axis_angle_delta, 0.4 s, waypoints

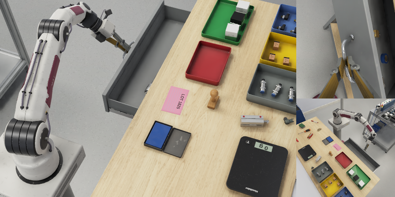R 730 -3 53, 19 -63 -75, -1 -77 64, 11. Camera -525 -730 1534, 55 28 -79, 40 -92 -5

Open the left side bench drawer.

position: -0.2 11.0 -0.1; rotation: 1.00 0.08 0.04 12.3; gripper: 0.0
